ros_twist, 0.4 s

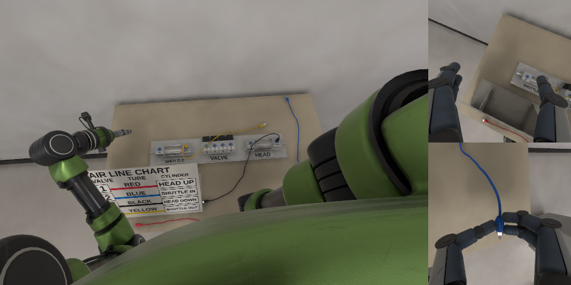R 84 -512 948, 10 -37 -92, -30 -90 33, 7, tips 0 -12 128, 12 11 131, -12 12 130. L 490 247 1174, 47 13 -87, 9 -99 -10, 126, tips 0 75 145, 12 -74 147, -12 -74 147. Base. Head -19 67. Camera 87 -19 1822, 38 -13 -92, -32 -95 0

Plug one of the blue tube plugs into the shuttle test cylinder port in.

right_twist: {linear: {x: 0.136, y: -0.042, z: 0.181}, angular: {x: -0.31, y: -0.32, z: 0.03}}
right_gripper: {position: 0.000}
right_thumb: {thumb_x: 0.000, thumb_y: 0.000, thumb_z: 0.000}
right_index: {index_x: 0.000, index_y: 0.000, index_z: 0.000}
right_middle: {middle_x: 0.000, middle_y: -0.003, middle_z: -0.002}
left_twist: {linear: {x: 0.000, y: 0.000, z: 0.000}, angular: {x: 0.00, y: 0.00, z: 0.00}}
left_gripper: {position: 0.126}
left_thumb: {thumb_x: 0.000, thumb_y: 0.000, thumb_z: 0.000}
left_index: {index_x: 0.000, index_y: 0.000, index_z: 0.000}
left_middle: {middle_x: 0.000, middle_y: 0.000, middle_z: 0.000}
cmd_vel: {linear: {x: 0.000, y: 0.000}, angular: {z: 0.000}}
head: {pan: 0.00, tilt: 0.00}
